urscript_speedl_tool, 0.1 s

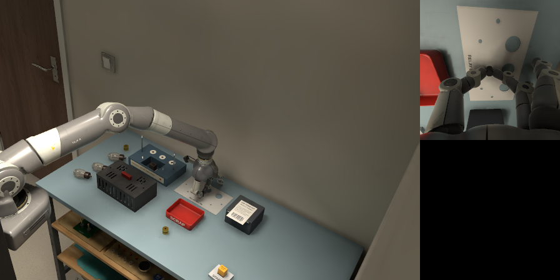R 84 1245 1356, 3 100 4, 59 -5 81, 11, tips 0 -19 175, 30 95 176, 0 15 177, -30 95 176. Base. Camera 1272, 5 58 81, 100 -9 0

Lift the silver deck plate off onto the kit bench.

speedl(in_tool([0.001, 0.000, 0.004, 0.00, 0.00, 0.00]), a=5)
rq_move(255)
set_thumb([0.000, -0.027, 0.013])
set_index([0.000, 0.000, 0.000])
set_middle([0.000, 0.028, 0.016])
set_ring([0.000, 0.000, 0.000])
set_base([0.000, 0.000, 0.00])
